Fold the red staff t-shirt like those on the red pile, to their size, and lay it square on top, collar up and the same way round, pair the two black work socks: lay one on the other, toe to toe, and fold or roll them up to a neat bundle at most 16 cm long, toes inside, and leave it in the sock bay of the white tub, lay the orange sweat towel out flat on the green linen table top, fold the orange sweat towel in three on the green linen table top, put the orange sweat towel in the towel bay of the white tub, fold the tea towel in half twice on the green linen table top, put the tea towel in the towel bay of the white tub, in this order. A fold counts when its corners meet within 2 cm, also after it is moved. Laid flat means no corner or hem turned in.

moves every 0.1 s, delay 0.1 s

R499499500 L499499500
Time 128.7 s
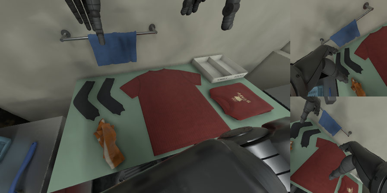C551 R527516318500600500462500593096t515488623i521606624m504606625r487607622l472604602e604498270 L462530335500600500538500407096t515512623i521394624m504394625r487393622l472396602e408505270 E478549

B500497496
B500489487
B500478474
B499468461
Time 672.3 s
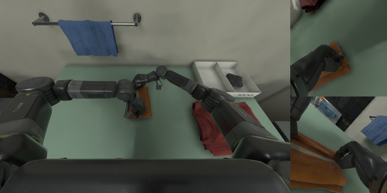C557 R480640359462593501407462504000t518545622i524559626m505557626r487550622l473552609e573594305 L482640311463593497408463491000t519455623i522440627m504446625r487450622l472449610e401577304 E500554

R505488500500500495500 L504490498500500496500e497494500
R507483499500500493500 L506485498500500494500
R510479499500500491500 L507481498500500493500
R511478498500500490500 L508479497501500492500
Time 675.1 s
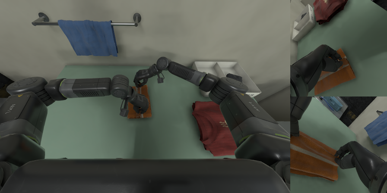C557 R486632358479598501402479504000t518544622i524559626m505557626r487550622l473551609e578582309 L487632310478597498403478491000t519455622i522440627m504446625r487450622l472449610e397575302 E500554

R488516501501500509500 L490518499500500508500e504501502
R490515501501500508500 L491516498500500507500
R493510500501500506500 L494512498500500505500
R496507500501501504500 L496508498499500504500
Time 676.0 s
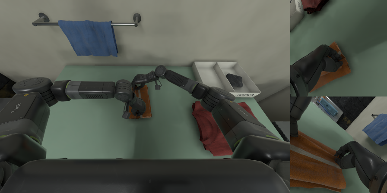C557 R480640359466594502406466504000t518544622i524559626m505557626r487550622l473551609e573593306 L482640311466594497406466491000t519455623i522440627m504446625r487450622l472449610e399576303 E500554

R499502500500500496500t499509497i496489496m499495497r500504500l499504500 L500503499501500496500t498491496i498513495m500503498r500497500l500496500
R497503500500500492500t497495501i497497498m499500498r500507500l500506500 L498504499501500492500t497505501i499505498m500498500r500493500l500495500
R496502501500500489500t497491502i497498499m499501499r500507500l500507500 L496503499501500489500t496508502i499503499m500497501r500493500l500492500
R495502501500500487500t497487502i498501499m500504499r500508500l500506500 L494503499501500488500t496511502i500498499m500493501r500492500l500495499
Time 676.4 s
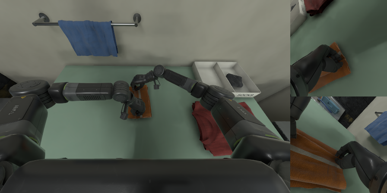C557 R480641359472596501404472504001t517543622i522560626m504558626r488555622l472556609e572591307 L482641311473596498404473491001t517460624i521442626m504444625r487445622l472445610e396577302 E500554

R495502500500500487500t497488502i499500499m500503500r500505500l500505500 L493502499501500488500i500499499m500495500r500496500l500495500
R497503500500500489500t496485502i499503499m500504500r500505500l500506500 L494502499501500488500t499508500i500495499m501492500r500495500l500494500
R499503500500500492500t496486502i500503500 L495502499501500489500t500501500i500498500m501494501r500498500l500497500
R500503500500500494500t496484502i500504500m500503500r500503500l500504500 L495503499501499489500t501502499i500495499m501492501r500496500l500495500
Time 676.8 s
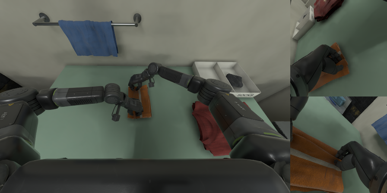C557 R478642359486599501401486504011t517536623i520561625m504562625r487562622l472564609e567586311 L481642311489599499401489491015t514469625i521438625m504439624r487439622l472437609e388579294 E500554

R501503500500500495500t496485502e494493504 L496502499501499490500i500496500m500493501r500496500
R502503500t496485502e496495503 L497502500501500493500t501503500m500493501
Rt495486502e499497502
R504503500t498498501i500499500m500499500r500496500l500496500 Lt500496499m500498501r500502500l500502500
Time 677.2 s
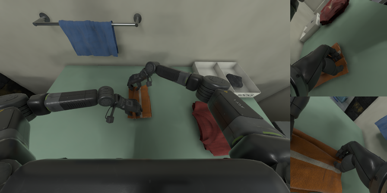C557 R477642359492600501400492504020t516530624i521564625m504564625r487564622l472566609e565583313 L480642311501600500400501490021t515470624i521435625m505434624r487435622l472433609e383580288 E500554

Rt500506499i500497499m500498499r500495500l500495500 L501501500t501489497i500502499m499502500r500503500
Rt500512498i500494499m500496499 Lt501483495i500506499m500504500
Rt500511497i500495499 Lt501485495i500506498m500503499
Rt499507498r500499500l500499500 Li500505499l501501500
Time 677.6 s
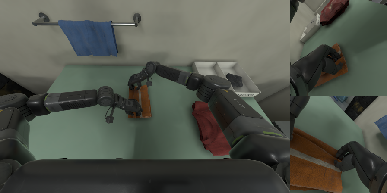C557 R478642360492600501400492504009t517536623i521560624m504561624r487559622l472562609e565582313 L480642310501600500400501491007t516459621i521437624m504437624r487438621l472435609e382580288 E500554

Rt498502500r500498500l500498500 Lt500496499m500502500r500501500l501502500
Rt498498501i500501500l500498500 Lt500499500i500502500m500501500
R499497498499500498500t498497501r500498500l500498500 L499498500500500498500t499501500i500501500l500501500
R499494499499500496500t498497501i500502501m500500501 L499495500500500496500t499502501i500500501m500501500r500502500
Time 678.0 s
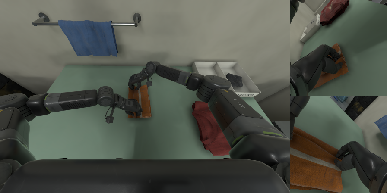C557 R478642360492600501400492504007t517537623i521559624m504560624r487558622l472560609e565582313 L480642310501600500400501491006t516458621i521438624m504437624r487438622l473437609e382580288 E500554

R500490499500500496500t498496501 L500491500t499504502i500499501m500500501
R503488499 L503489499t499504502
R507489498r500499500l500499500 L508489498r500501500l500501500
R511491498 L513492497m500501500r500501500l500502500
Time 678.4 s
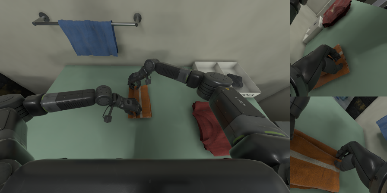C557 R478639359496600501400496504012t516534623i521561625m504560625r487557622l472559609e565579314 L480640310505600500401505490011t515463623i521437625m504436625r487440622l473437609e381579286 E500554

R511496499t500496501i500502500m500503500r500507500l500505500 L514496498t500501500
R510500499i500503500m500504500r500508500l500507500 L512501498
R507505499r500507500l500507500 L508505498t500501500r500501500
R504507499 L504508498
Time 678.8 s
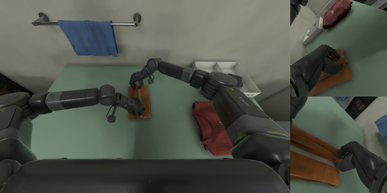C557 R482638359496600501400496504017t515531624i521563625m504563625r487562622l472563609e568579313 L484638310505600500401505491012t515464624i521437625m504437625r487441622l473439609e384580289 E500554

R501508499 L502508499500500499500i500499500
R500508499 L501508499
R500507499 L500506499t500501500
R501506499 L500505499
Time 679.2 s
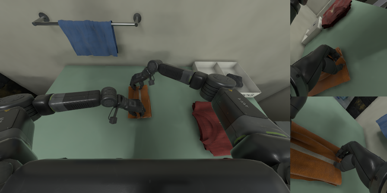C557 R482641359496600501400496504020t515530625i521564625m504564625r487565622l472566609e568581313 L485642310506600500401506491013t515465624i521436625m504437625r487442622l473439609e385582289 E500554

R501503499i501499501
hold
L500502500t500501501
hold
hold
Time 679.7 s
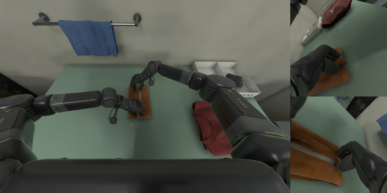C557 R482642359496600501400496504019t515530624i521564626m504564625r487565622l472566609e567581313 L485642310506600500401506491013t515465624i521437625m504438625r487442622l473439609e385583289 E500554

R501499498 L501499502
R500496497t500498500i500502499m500502500r500502500l500502500 L501496504
R501495497t500497500i500503499l500503500 L502495504t500502500m500498500r500498500l500498500
R501495497 L502495502500500501500t500504500r500495500l500496500
R502494498500500499500t500495500i499505500m500503500r500503500l500504500 L503495500t500509500i500495500m500494500r500491500l500492500
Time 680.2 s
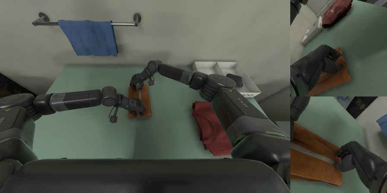C557 R482641359496600501400496504021t515529624i521564625m504565625r487566622l472567609e568581313 L485641311506600500401506491014t515466624i521436625m504438625r487442622l473439609e385582290 E500554

R503493499i499505500l500503500 L503493499501500501500t500504500i500498501m500498501r500494500l500495500
R504491499t500495500i500505500m500505500r500505500l500504500 L503491499t500507500i500494501m500494501r500492500l500491500e502494505
R504489499t500498500i500502500m500503500r500503500 L504488499500500501500t500503500i500498500m500498500r500497500l500496500
R504486499t500497500i500502500m500504500r500504500l500504500 L505486500t500506500i500495500m500494500r500494500l500494500
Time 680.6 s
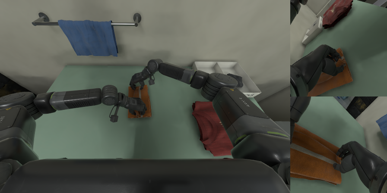C557 R483639358497600501400497504032t515523624i521571625m504569625r487570622l472572609e569579313 L486639311505600501401505491025t515473624i521432626m504433625r487432622l472431609e386581291 E500554

R505484500 L507485499
R505486499e505490502 L509487499500500501500i500497500
R504489499 L510490499
R504493499 L509493500t500501500
